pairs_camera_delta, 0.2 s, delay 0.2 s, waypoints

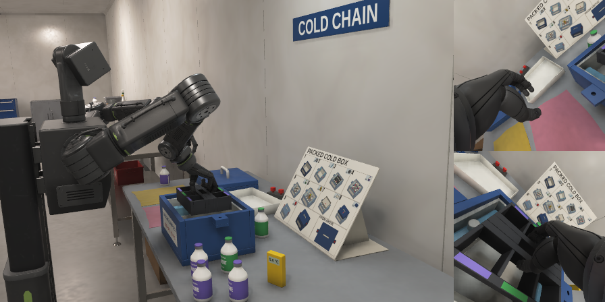R -78 144 1409, 4 99 17, 93 -10 35, 34, tips 13 14 104, 20 61 105, 5 61 105, -8 36 47, -18 35 43. L -158 8 1650, 4 98 18, -94 10 -33, 34, tips 12 -16 104, 20 -62 105, 5 -63 105, -8 -34 55, -18 -33 50. Base. Camera 563, -4 -98 -18

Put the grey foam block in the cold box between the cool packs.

R: position x=+2 y=+35 z=+6 rotation rx=+0.9 ry=+0.6 rz=+0.0 grip=-15 thumb thumb_x=+0 thumb_y=+11 thumb_z=-2 index index_x=+0 index_y=-7 index_z=-1 middle middle_x=+0 middle_y=-5 middle_z=-1 ring ring_x=+0 ring_y=+0 ring_z=+0 little little_x=+1 little_y=-1 little_z=+1 | L: position x=+0 y=+0 z=+0 rotation rx=-0.3 ry=+0.0 rz=+0.1 grip=+1 thumb thumb_x=+0 thumb_y=+0 thumb_z=+0 index index_x=+0 index_y=+0 index_z=+0 middle middle_x=+0 middle_y=+0 middle_z=+0 ring ring_x=+0 ring_y=+0 ring_z=+0 little little_x=+0 little_y=+0 little_z=+0 | base forward=-1 left=+1 turn_left=+0.0
